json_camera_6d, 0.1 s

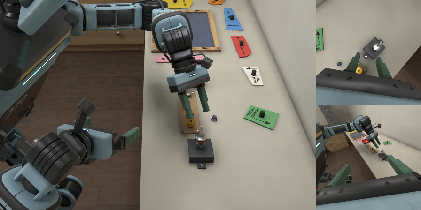R -103 49 978, 38 -22 90, 92 17 -35, 110. L 114 17 1288, 29 94 18, -82 34 -45, 47. Base. Camera 884, -1 -81 -59
{"right": {"position": [-0.103, 0.049, 0.978], "rotation": [0.074, -0.962, -0.264, 0.920, 0.168, -0.354], "gripper": 0.110}, "left": {"position": [0.114, 0.017, 1.288], "rotation": [0.488, 0.017, -0.873, -0.824, 0.337, -0.454], "gripper": 0.047}, "base": [0.000, 0.000, 0.000]}

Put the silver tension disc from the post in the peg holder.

{"right": {"position": [-0.103, 0.049, 0.978], "rotation": [0.074, -0.962, -0.265, 0.920, 0.168, -0.354], "gripper": 0.110}, "left": {"position": [0.120, 0.041, 1.250], "rotation": [0.477, 0.019, -0.879, -0.833, 0.330, -0.445], "gripper": 0.047}, "base": [0.000, 0.000, 0.000]}
